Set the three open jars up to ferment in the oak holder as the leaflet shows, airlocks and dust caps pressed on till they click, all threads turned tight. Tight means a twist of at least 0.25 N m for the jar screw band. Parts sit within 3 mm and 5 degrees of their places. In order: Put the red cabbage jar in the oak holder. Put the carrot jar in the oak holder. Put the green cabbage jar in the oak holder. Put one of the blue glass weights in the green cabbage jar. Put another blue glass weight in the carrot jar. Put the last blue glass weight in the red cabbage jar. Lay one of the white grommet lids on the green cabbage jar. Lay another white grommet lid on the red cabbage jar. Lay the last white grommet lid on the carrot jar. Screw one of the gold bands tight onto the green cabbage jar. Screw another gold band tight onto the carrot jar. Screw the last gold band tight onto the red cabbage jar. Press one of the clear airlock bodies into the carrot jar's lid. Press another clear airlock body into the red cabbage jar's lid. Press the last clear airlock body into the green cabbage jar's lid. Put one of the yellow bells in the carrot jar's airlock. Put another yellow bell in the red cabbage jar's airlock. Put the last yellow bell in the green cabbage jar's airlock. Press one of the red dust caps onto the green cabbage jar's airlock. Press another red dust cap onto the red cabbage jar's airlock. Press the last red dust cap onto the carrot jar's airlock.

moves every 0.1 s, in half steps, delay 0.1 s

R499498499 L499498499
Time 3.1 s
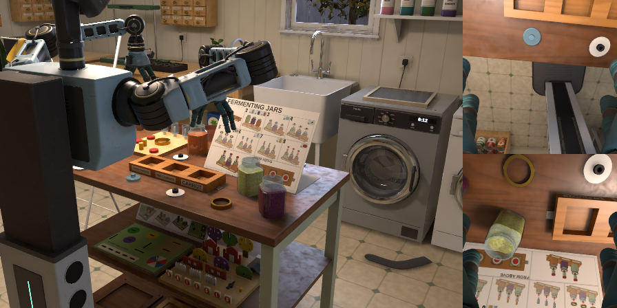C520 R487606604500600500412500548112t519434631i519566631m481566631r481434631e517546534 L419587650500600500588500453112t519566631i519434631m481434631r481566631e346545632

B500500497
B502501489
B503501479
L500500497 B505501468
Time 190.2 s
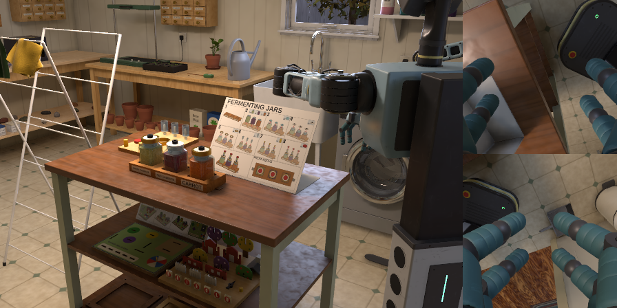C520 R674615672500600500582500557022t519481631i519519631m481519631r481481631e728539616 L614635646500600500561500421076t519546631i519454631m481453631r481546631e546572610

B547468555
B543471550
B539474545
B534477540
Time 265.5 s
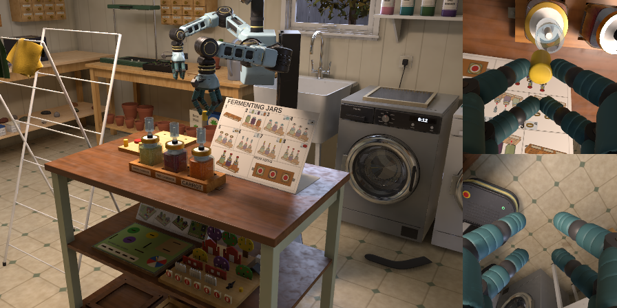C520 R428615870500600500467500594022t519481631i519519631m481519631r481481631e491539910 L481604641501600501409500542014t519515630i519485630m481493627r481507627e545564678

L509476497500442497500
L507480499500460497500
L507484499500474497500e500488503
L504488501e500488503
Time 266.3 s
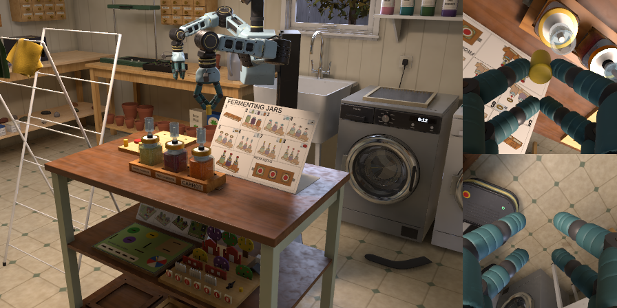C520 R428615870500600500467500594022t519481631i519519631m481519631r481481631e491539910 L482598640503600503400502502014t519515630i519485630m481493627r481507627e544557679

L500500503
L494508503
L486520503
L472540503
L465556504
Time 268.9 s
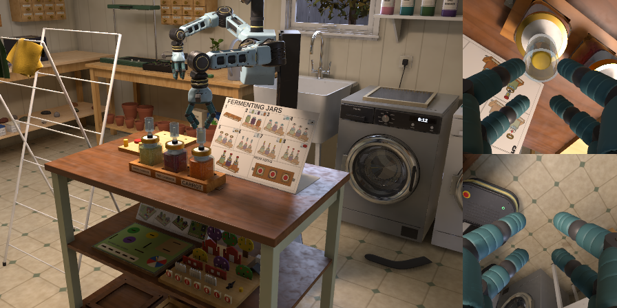C520 R428615870500600500467500594022t519481631i519519631m481519631r481481631e491539910 L475616640502600503400502502026t519522631i519480631m481482630r481518630e540559677

L501474507t500503500i500496500m500495501r500505501
L498470524e503502500
L491474548e511502503
L487490581m500498500e520502506
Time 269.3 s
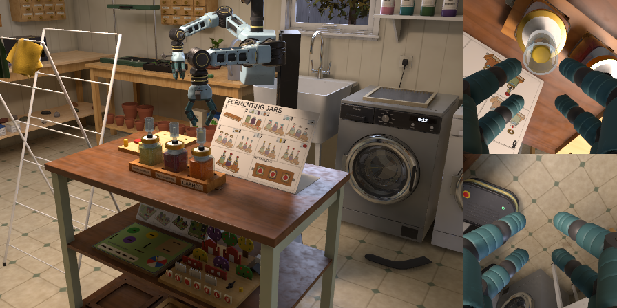C520 R428615870500600500467500594022t519481631i519519631m481519631r481481631e491539910 L475613641502600503400502502032t519524631i519476631m481477631r481523631e541559677

L482506605
L478522620500500500500r500501500
L476532624
L474538624501500501500
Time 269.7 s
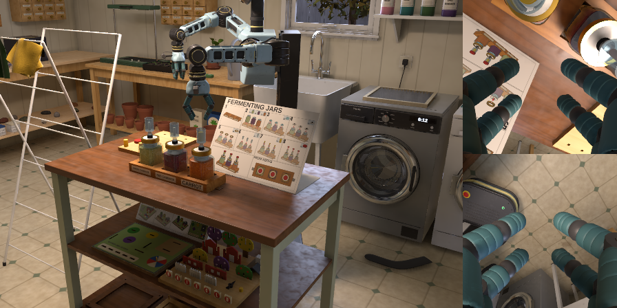C520 R428615870500600500467500594022t519481631i519519631m481519631r481481631e490539910 L472613657502600502400502502034t519525631i519475631m481475631r481524631e544558678

L469542623e482508493
L457544616501500501500e461514486
L444546608e437518481
L430546600500500503500e418524480
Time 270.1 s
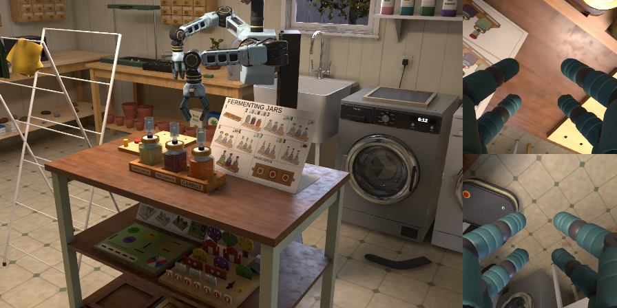C520 R428615870500600500467500594022t519481631i519519631m481519631r481481631e490539910 L466620678502600501400502502034t519525631i519475631m481475631r481525631e541559677

L420546593
L412546584
L406548576
L399546569500500503500
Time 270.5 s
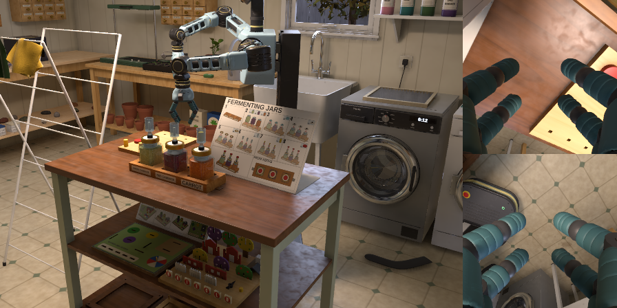C520 R428615870500600500467500594022t519481631i519519631m481519631r481481631e490539910 L452628695501600501400501502034t519525631i519475631m481475631r481525631e525564674

L395544561
L391544557
L389544553499500504500
L388544549
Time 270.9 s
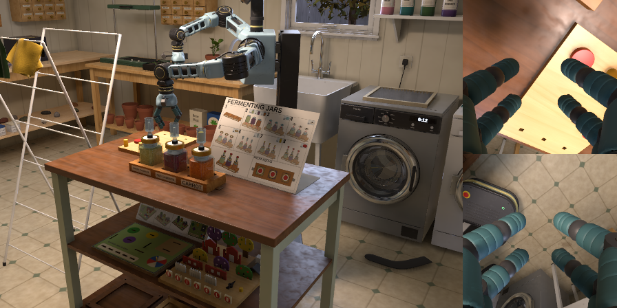C520 R428615870500600500467500594022t519481631i519519631m481519631r481481631e491539910 L433637706502600501400501502034t519525631i519475631m481475631r481525631e503572677

L391542543
L401536536
L416530529
L436522521
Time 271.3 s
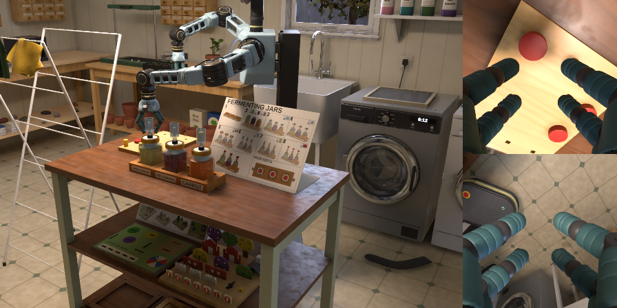C520 R428615870500600500467500594022t519481631i519519631m481519631r481481631e491539910 L414644714501600501400501502034t519525631i519475631m481475631r481525631e484579687

L452516514497500503500
L472508508
hold
L497500500
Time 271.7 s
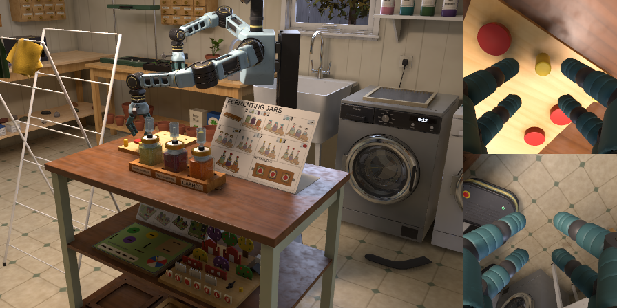C520 R428615871500600500467500594022t519481631i519519631m481519631r481481631e491539910 L404648717501600500400501502034t519525631i519475631m481475631r481525631e476582694

hold
hold
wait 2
L504504507
L504512516
